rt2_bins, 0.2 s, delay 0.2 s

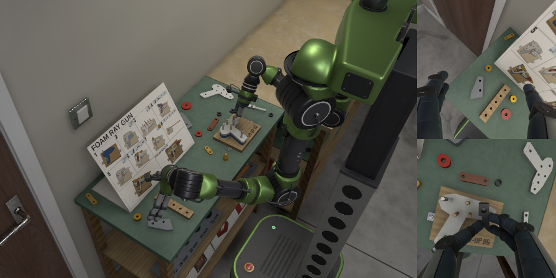R 429 -128 105, 26 -12 -96, 33 -92 20, 6, tips 0 -13 145, 12 11 146, -12 11 146. L 421 459 180, 45 21 -87, 61 -78 13, 126, tips 0 75 145, 12 -74 147, -12 -74 147. Base. Camera -116 1025 1281, 35 -59 -73, -84 -54 3

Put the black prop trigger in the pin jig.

0 127 129 127 129 133 125 255 128 128 128 128 128 128 128 128 128 128 128 128 128 128 128 0 128 128 128 128 128 128 128 128 128 128 128 128
